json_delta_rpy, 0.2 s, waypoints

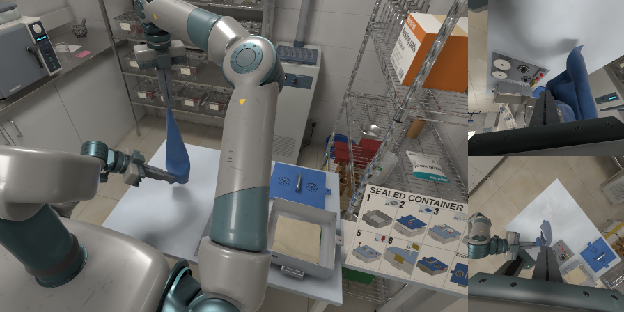R 587 96 487, 2 2 -100, 65 -76 -1, 2. L 506 94 220, 46 -60 -65, 79 62 -1, 2. Base. Camera -52 -285 912, 71 19 -68, 27 -96 2

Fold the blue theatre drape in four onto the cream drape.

{"right": {"position": {"x": 10.7, "y": -5.0, "z": -5.0}, "rotation": {"roll": -1.3, "pitch": 0.8, "yaw": -5.5}, "grip": 0.02}, "left": {"position": {"x": -4.6, "y": -3.1, "z": 14.3}, "rotation": {"roll": 8.4, "pitch": 6.6, "yaw": 3.7}}, "base": {"forward": 0.2, "left": 0.3, "turn_left": 0.0}}
